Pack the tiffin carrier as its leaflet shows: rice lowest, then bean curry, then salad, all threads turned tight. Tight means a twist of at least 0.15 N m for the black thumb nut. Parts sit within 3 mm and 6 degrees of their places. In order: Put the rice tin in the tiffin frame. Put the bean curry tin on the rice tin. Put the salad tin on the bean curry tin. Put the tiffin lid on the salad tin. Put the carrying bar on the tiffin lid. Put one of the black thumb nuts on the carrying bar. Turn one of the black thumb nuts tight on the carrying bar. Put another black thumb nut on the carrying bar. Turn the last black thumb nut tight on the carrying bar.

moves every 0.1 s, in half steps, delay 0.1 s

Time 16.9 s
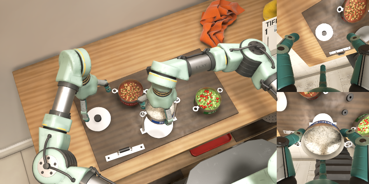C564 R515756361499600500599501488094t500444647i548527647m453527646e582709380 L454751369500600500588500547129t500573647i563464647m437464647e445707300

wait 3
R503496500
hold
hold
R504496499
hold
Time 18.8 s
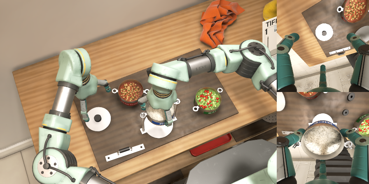C564 R515759362499600500599501488094t500444647i548527647m453527646e583711380 L454751369500600500588500547129t500573647i563464647m437464647e445707300

hold
hold
R503514497
R503534497
R503558497
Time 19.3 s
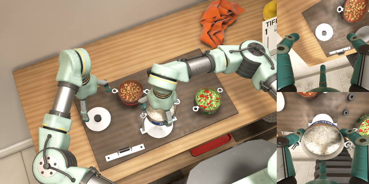C564 R515763361500600500599500488094t500444647i548527647m453527646e583712380 L454751369500600500588500547129t500573647i563464647m437464647e445707300

R501568499
R503576500e500562489
R503578500e504556490
R503578497e502546490
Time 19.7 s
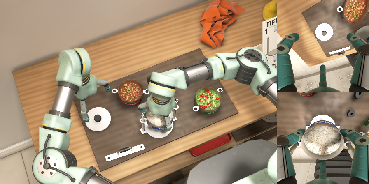C564 R515776362500600500599500488094t500444647i548527647m453527646e583722379 L454751369500600500588500547129t500573647i563464647m437464647e445707300

R503572497e499538490
R503558497e500532492
R501540499
R503524500
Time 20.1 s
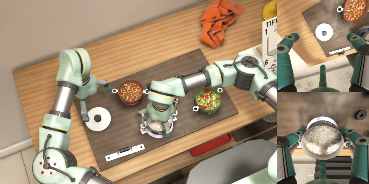C564 R515786361500600500599500488094t500444647i548527647m453527646e584728378 L454751369500600500588500547129t500573647i563464647m437464647e445707300

R504516499
R504508499
Rm513492499
hold
